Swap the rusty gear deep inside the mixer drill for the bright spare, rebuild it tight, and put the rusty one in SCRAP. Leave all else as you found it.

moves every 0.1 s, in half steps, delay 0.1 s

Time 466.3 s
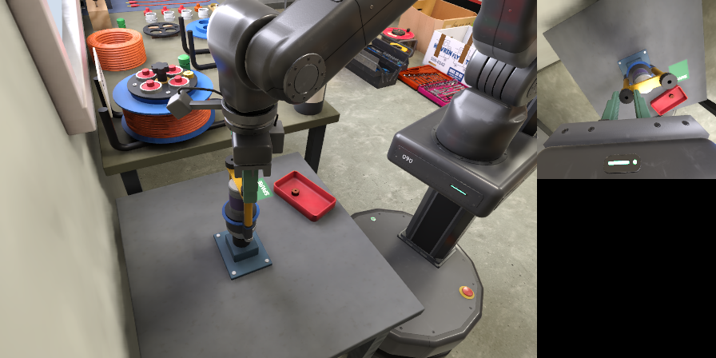C543 R496593341500600500498500600024e565479368

R502498501500614500500
R502500501500614500500
R502500501500614500500
R502500501500612500500
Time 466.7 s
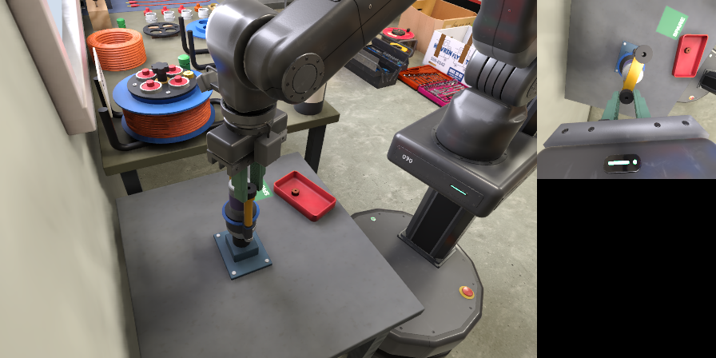C543 R496593341500600500573500569025e565479368

R502498501500598500500
R502498501500582500500
R502498501500578500500
R502498501500578500500
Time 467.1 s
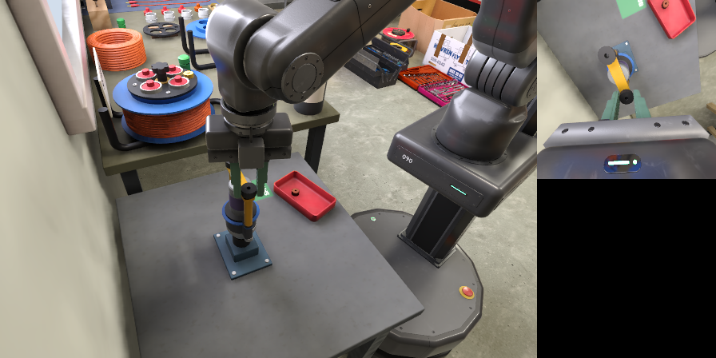C543 R496593341500600500600500507024e565479368

R503498500500576500500
R503498500500576500500
R502498501500578500500
R502500501500572500500
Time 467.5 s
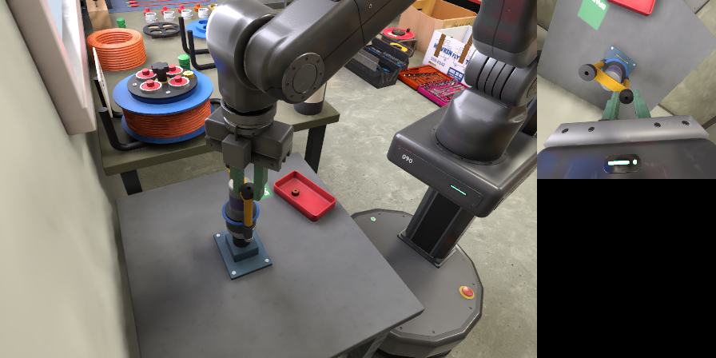C543 R496593340500600500588500453024e565479368

R502500501500544500500
R502498501500518500500
hold
hold
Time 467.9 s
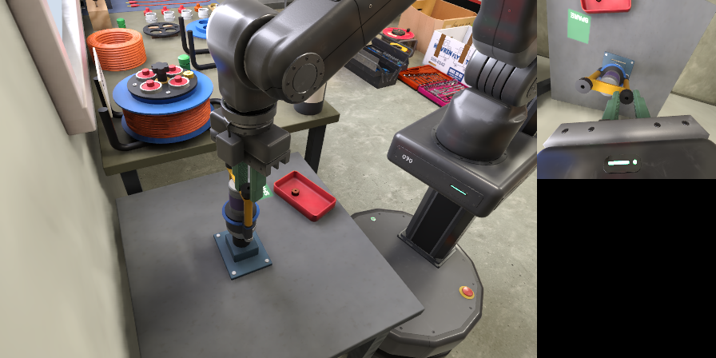C543 R496593341500600500573500432023e565479368

R502498501500504500513
hold
hold
hold
hold
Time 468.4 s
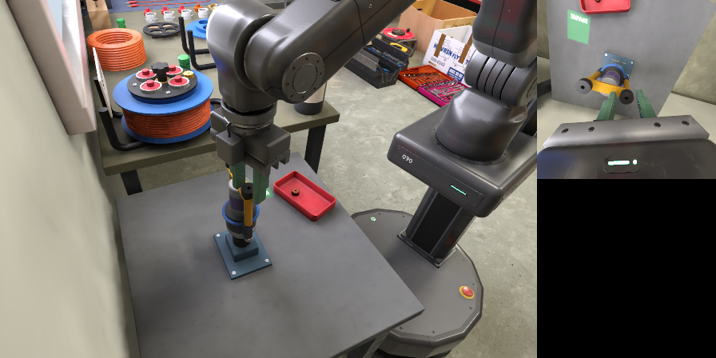C543 R496593341500600500572500431036e565479368

hold
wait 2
R503486500500500500540
R502470501500500500540
R501446506500500500540
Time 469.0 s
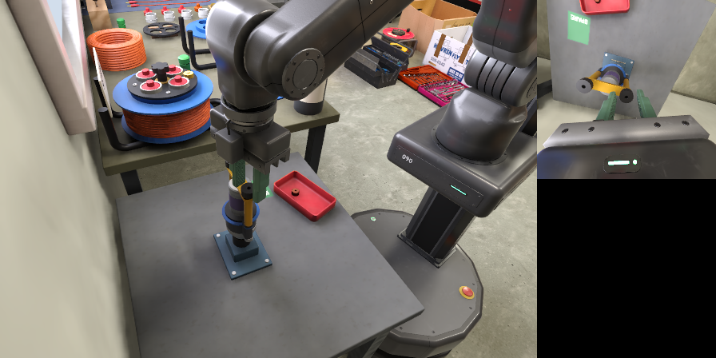C543 R496591340500600500572500430036e565478368

R498426509500500500540
R497414515500500500540
R493416520500498500540
R493438517500498500538
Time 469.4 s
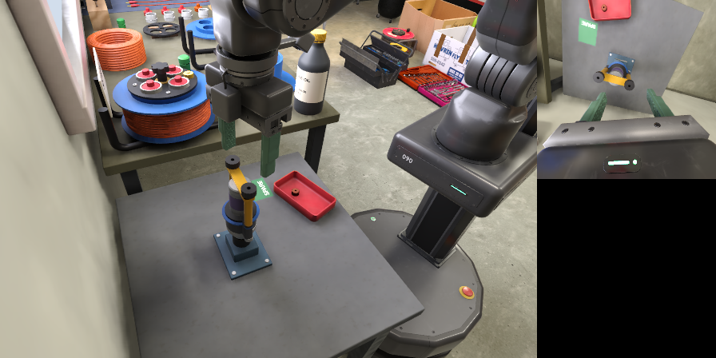C543 R495575343500600500572500430076e570474372

R496462509
R499482504
hold
hold
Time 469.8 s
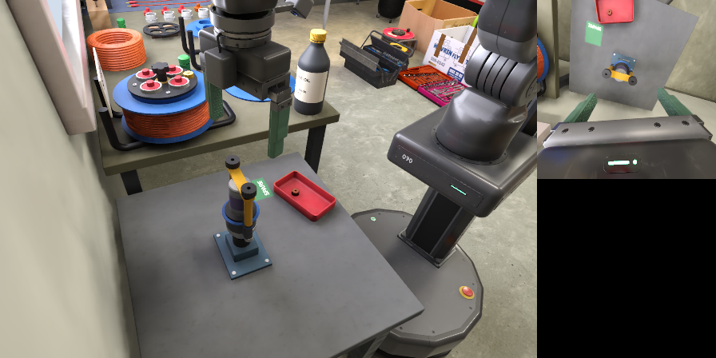C543 R494568345500600500572500431110e573472375

hold
hold
hold
hold
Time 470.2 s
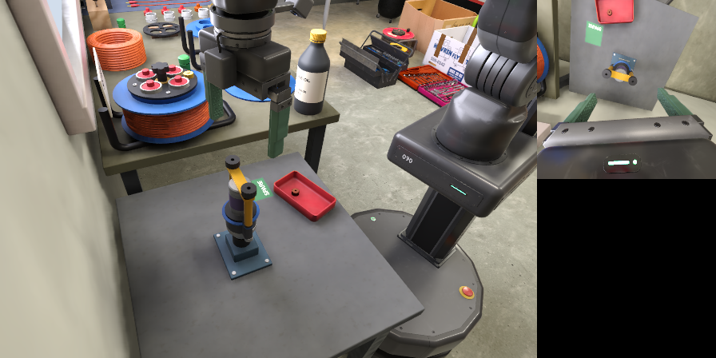C543 R494568345500600500572500431110e573472375

hold
hold
hold
hold
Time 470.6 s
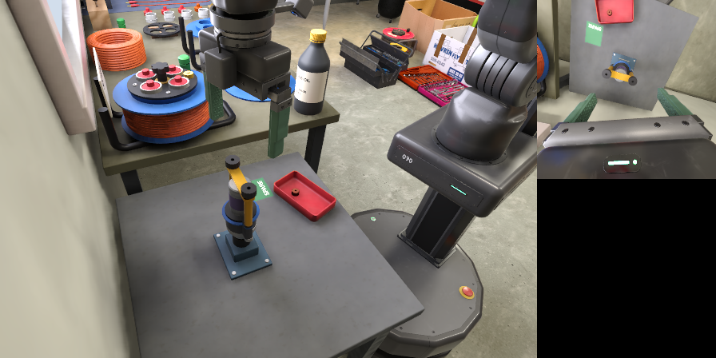C543 R494568345500600500572500431110e573472375

done
